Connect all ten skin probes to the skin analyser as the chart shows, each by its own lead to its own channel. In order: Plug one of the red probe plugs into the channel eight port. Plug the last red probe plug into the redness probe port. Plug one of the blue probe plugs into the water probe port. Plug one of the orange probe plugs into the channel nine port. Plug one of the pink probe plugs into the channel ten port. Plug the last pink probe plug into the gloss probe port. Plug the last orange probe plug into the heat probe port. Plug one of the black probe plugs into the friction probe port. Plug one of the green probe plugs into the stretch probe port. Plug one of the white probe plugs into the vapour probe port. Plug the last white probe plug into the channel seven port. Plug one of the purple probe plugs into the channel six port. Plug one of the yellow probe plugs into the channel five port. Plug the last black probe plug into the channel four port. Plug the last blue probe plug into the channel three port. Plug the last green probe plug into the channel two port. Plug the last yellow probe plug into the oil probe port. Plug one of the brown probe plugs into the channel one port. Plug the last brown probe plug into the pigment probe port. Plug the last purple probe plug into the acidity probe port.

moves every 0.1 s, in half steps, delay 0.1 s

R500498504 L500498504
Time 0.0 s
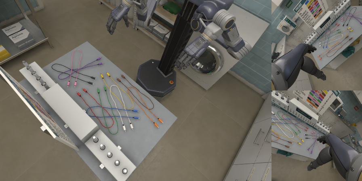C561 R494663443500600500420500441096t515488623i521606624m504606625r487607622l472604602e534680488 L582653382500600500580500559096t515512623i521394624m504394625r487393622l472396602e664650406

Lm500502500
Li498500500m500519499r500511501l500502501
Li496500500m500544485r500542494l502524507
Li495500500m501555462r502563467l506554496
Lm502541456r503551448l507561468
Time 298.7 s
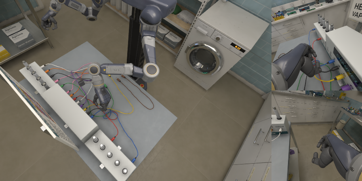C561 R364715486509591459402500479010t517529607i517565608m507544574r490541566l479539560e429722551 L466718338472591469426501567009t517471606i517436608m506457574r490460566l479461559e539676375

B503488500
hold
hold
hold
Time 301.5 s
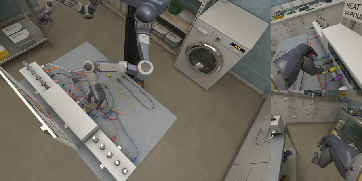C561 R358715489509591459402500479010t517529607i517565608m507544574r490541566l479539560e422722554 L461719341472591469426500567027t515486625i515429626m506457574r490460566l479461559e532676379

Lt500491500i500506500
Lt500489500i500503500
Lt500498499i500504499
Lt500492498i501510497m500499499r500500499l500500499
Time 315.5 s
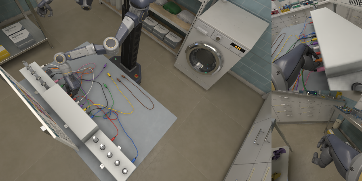C561 R350715519509591459402500479010t517529607i517565608m507544574r490541566l479539560e414722584 L420732362477591465416500554000t513464624i516442625m507456566r490460559l479460554e481678422

L496498493500488500500t507477491i504524490m500500497l500499498
L494500492498490501500t509473489i506527488m500499498r500499498
L493500490498492501500t510470487i506530485l500499499
L493498490t512467484i507533482r500498499
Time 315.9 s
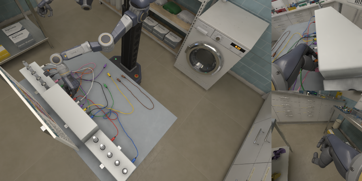C561 R350715519509591459402500479010t517529607i517565608m507544574r490541566l479539560e414722584 L420731361481591463412500547000t510462623i516441625m507455563r490459557l478459552e475677426

Lt513465482i508536479
L495500491t514466482
L499502494498508501500t515466482
L504502500498518501500t516466481
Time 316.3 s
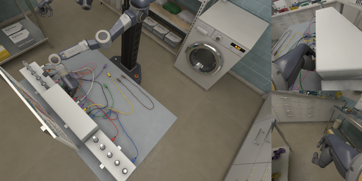C561 R350715519509591459402500479010t517529607i517565608m507544574r490541566l479539560e414722584 L419731361482591463411500545000t508461623i516442625m507455563r490457556l478458551e473676428

L510502502499526503500e573510445
L512504505501530502500e568506452
L510502506500520500500
L506502504500508500500
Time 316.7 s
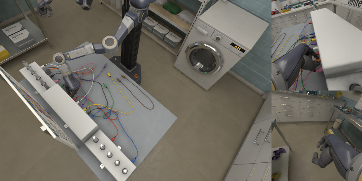C561 R350715518509591459402500479010t517529607i517565608m507544574r490541566l479539560e414722584 L420731362475591466420500560000t513462624i516442625m507455563r490457556l478458551e485677419

hold
hold
Lt509472487i505527486
Lt503490497i501510497
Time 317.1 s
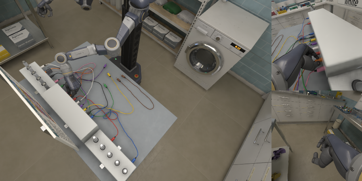C561 R350715519509591459402500479010t517529607i517565608m507544574r490541566l479539560e414722584 L420731362474591466421500561000t514463624i516442625m507455563r490457556l478458551e486678418

Lt500501500i500499500
Lt500502500i500498500
Lt500502500i500497500
Lt500503500i500496500
Lt500505500i499496500m500502503r500502504l500502504
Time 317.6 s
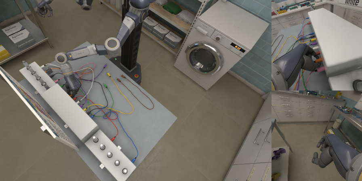C561 R350715519509591459402500479010t517529607i517565608m507544574r490541566l479539560e414722584 L420732362474591467421500561004t514466624i516439625m507455563r490457556l478458551e486678418

Lt501505500m500501503r500501504l500501503
Lt501502500i499500500m500501507r500502507l501502506
Lt501500500m500500504
Lr500501505l500500503
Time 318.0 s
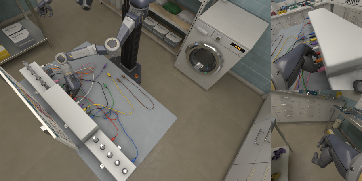C561 R350715519509591459402500479010t517529607i517565608m507544574r490541566l479539560e414722584 L420732362474591467421500561009t514470624i515436626m507456569r490460563l479461557e486678419

L503496501m500500502r500500502l500500502
L504490503r500500502l500500502
L507478505m500500502
L512462510m499500502
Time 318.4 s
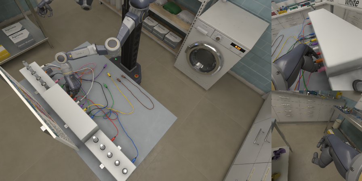C561 R350715519509591459402500479010t517529607i517565608m507544574r490541566l479539560e414722584 L421729362474591467421500561008t515470624i515436626m507457571r490460565l478461559e487677418

L519446520m499500502
L527436527m500500502
L526446525m500500502
L520464517
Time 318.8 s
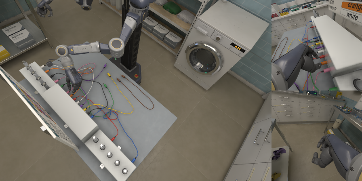C561 R350715519509591459402500479010t517529607i517565608m507544574r490541566l479539560e414722584 L425718367474591466421500561008t515470624i515436626m506457573r490460566l478461559e494673414

L510482511
Le502492499
hold
hold
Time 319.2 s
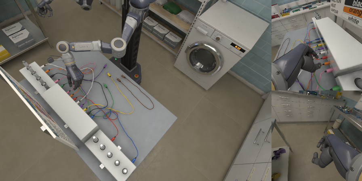C561 R350715519509591459402500479010t517529607i517565608m507544574r490541566l479539560e414722584 L426715368474591466421500561008t515470624i515437625m506457574r490460566l478461559e495672413

hold
Lt500504501i499494501
Lt500517502i499480502
Lt500532501i499468500
Lt500535499i500468498
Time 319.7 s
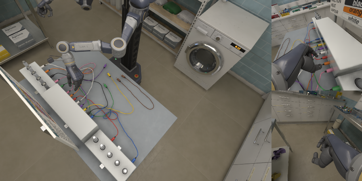C561 R350715519509591459402500479010t517529607i517565608m507544574r490541566l479539560e414722584 L426716368474591467421500561024t515480626i514424627m506457574r490460566l478461559e495672413

Lt501527496i501477496
hold
Lt500506499
hold
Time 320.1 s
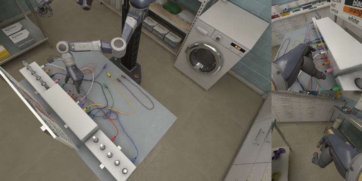C561 R350715519509591459402500479010t517529607i517565608m507544574r490541566l479539560e414722584 L426716368474591467421500561070t515512623i515397625m506457574r490460566l478461559e495672413

hold
L502500508500506500500t500490502i500504501
L502502517500512500500t500484501i500512501
L502506526500520500500t500485499i500511500
L502508535501528502500t500489494
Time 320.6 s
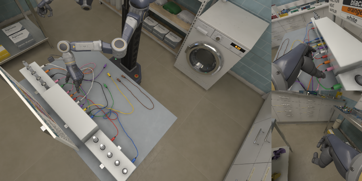C561 R350715519509591459402500479010t517529607i517565608m507544574r490541566l479539560e414722584 L426716370473591468424500565059t515504625i515403626m506457574r490460566l478461559e496672413

L501508542501534502500t501489487i500508489
L502508544500536500500t501489485i501511482e538506490
L500508545500536500500t501489488i501510484e536502491
L499508543500534500500t501488494i501509492e537504493
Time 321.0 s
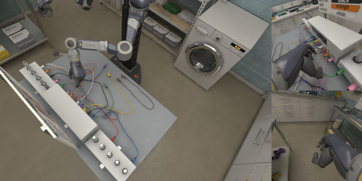C561 R350715519509591459402500479010t517529607i517565608m507544574r490541566l479539560e414722584 L425718380465591476444500583032t516485610i516421612m506457574r490460566l478461559e507675410

L499508543500534500500t501492498i501510498
L499508543500536500500i500505499
L500508545502536499500t500500499i501505500
L500508545503536501500e532504497
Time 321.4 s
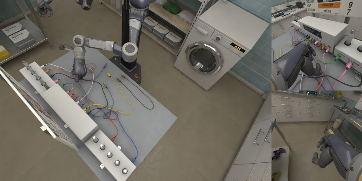C561 R350715519509591459402500479010t517529607i517565608m507544574r490541566l479539560e414722584 L425720389461591485465501594018t517476607i517430608m506457574r490460566l478461559e512676409

L500508545501534502500i500503500e532502497
L499508543500534500500t500499500i500501499e530504498
L499508543500534500500t500497500i500504499m500500499l500500499e529504499
L499508543500536500500i500500501m500500501l501500500e529500499
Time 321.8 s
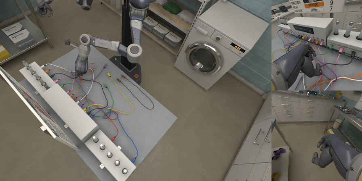C561 R350715519509591459402500479010t517529607i517565608m507544574r490541566l479539560e414722584 L424722399458591496491500600017t517477606i517432608m506457574r490460566l478461559e519677408

L499508543500536500500t500497499i500503499m500499500
L498508541501534502500t500499500i500499500m500500501l500500501
L499508543501534502500i500499500
L500508545500534500500e522498500
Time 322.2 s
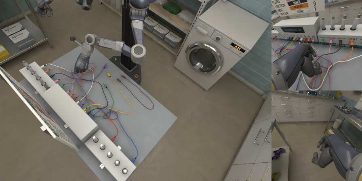C561 R350715519509591459402500479010t517529607i517565608m507544574r490541566l479539560e414722584 L423724410459591509521500598013t517473606i517434607m506456574r490460566l479461560e526678409

L498508546500536500500e520494499
L498508546500536500500e515492499
L499506543500534500500
L498506541500534500500
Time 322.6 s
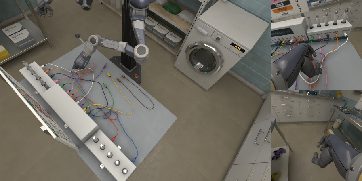C561 R350715519509591459402500479010t517529607i517565608m507544574r490541566l479539560e414722584 L423726420463591519546500589014t517474606i517433608m506457574r490460566l478461560e530677409

L498510544502536499500
L498512546502536499500
L499510543501534502500e502490499
L499510538501530502500e496484497
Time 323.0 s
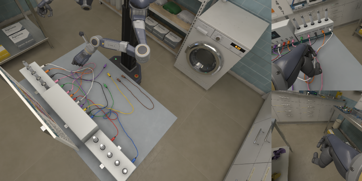C561 R350715519509591459402500479010t517529607i517565608m507544574r490541566l479539560e414722584 L422728429469591528566500575014t517474606i517433608m506457574r490460566l478461560e531676409

L499508530500522500500
L499504521500516500500
L501502511
hold
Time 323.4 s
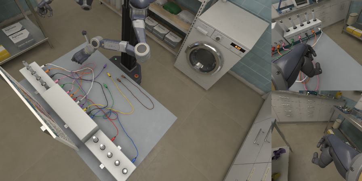C561 R350715519509591459402500479010t517529607i517565608m507544574r490541566l479539560e414722584 L422730435474591533578500562014t517474606i517433608m506457574r490460566l478461560e530673408

hold
hold
B500506500
B500516500
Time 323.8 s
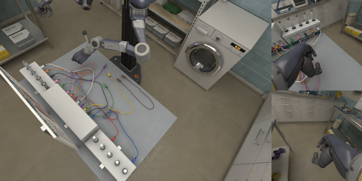C561 R350715518509591459402500479010t517529607i517565608m507544574r490541566l479539560e415722583 L422730436474591533579500562014t517474606i517433608m506457574r490460566l478461560e531673407

B501528500
B501539500
B501549500
B501556499
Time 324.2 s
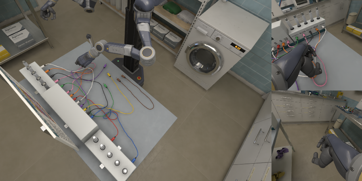C561 R362715507509591459402500479010t517529607i517565608m507544574r490541566l479539560e426722572 L434730424474591533579500562014t517474606i517433608m506457574r490460566l478461560e543673396

B501561499
B501563500
B502564500
B502563500
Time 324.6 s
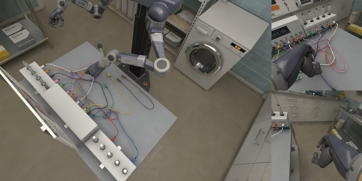C561 R379715491509591459402500479010t517529607i517565608m507544574r490541566l479539560e441722558 L451730408474591533579500562014t517474606i517433608m506457574r490460566l478461560e557673382

B501560500
B501554500
B501547500
B501537500
